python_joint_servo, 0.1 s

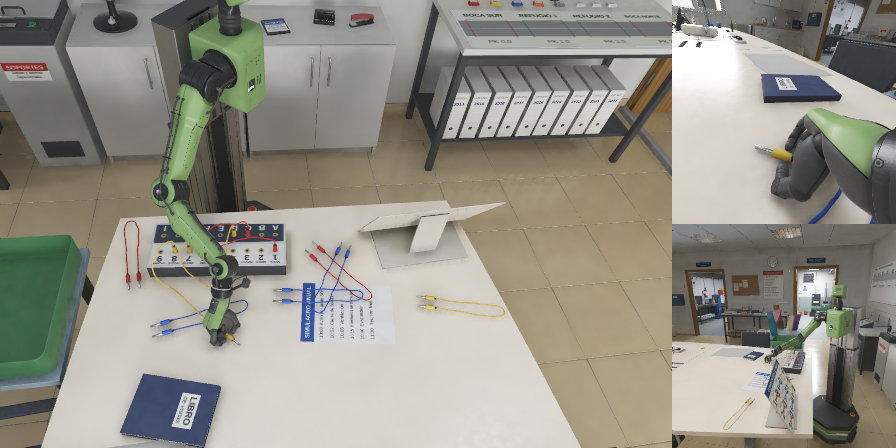R joints -1 42 70 -52 112, 439 -591 -4, 44 -4 -89, -9 -100 0, 12, tips 17 28 106, 17 67 108, 7 44 74, -10 40 66. Torso joints 712. Base. Camera 943 -1047 1358, -26 58 -77, 86 50 8
arm.servo_j([-0.021, 0.728, 1.228, -0.910, 1.952])
arm.gripper.move(0.012)
arm.move_thumb(0.017, 0.028, 0.106)
arm.move_index(0.017, 0.067, 0.108)
arm.move_middle(0.007, 0.044, 0.074)
arm.move_ring(-0.010, 0.040, 0.066)
torso.move(0.712)
base.move(0.000, 0.000, 0.000)

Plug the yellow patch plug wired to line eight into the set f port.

arm.servo_j([-0.018, 0.727, 1.222, -0.908, 1.949])
arm.gripper.move(0.009)
arm.move_thumb(0.017, 0.031, 0.106)
arm.move_index(0.017, 0.063, 0.107)
arm.move_middle(0.007, 0.044, 0.073)
